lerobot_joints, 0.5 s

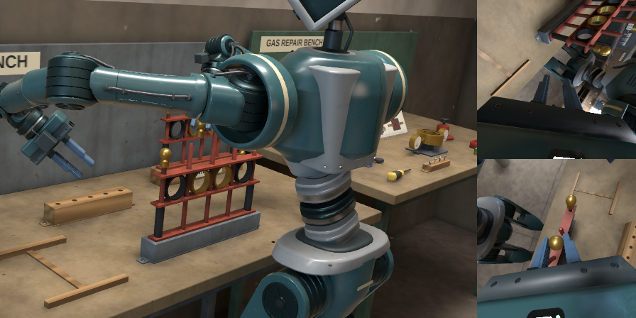R joints 75 23 -66 109 -76 83 -36, 334 43 318, -29 50 -82, 86 51 0, 27. L joints 100 61 -122 75 -36 99 -34, 387 339 238, -52 -58 -62, -39 -49 78, 26. Torso joints 434. Base. Camera -728 1134 700, 62 -73 -29, -73 -67 12
{"right_j1.pos": 74.6, "right_j2.pos": 23.1, "right_j3.pos": -65.5, "right_j4.pos": 109.1, "right_j5.pos": -76.5, "right_j6.pos": 83.4, "right_j7.pos": -36.0, "right_grip.pos": 24, "left_j1.pos": 100.3, "left_j2.pos": 61.1, "left_j3.pos": -121.6, "left_j4.pos": 75.0, "left_j5.pos": -36.2, "left_j6.pos": 99.5, "left_j7.pos": -33.9, "left_grip.pos": 24, "t1.pos": 434.3, "forward.pos": 0.0, "left.pos": 0.0, "turn_left.pos": 0.0}

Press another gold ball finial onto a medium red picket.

{"right_j1.pos": 74.8, "right_j2.pos": 19.5, "right_j3.pos": -67.0, "right_j4.pos": 107.8, "right_j5.pos": -78.5, "right_j6.pos": 81.9, "right_j7.pos": -34.1, "right_grip.pos": 0, "left_j1.pos": 100.3, "left_j2.pos": 61.1, "left_j3.pos": -121.6, "left_j4.pos": 75.0, "left_j5.pos": -36.2, "left_j6.pos": 99.5, "left_j7.pos": -33.9, "left_grip.pos": 24, "t1.pos": 434.3, "forward.pos": -0.1, "left.pos": -0.2, "turn_left.pos": 0.0}
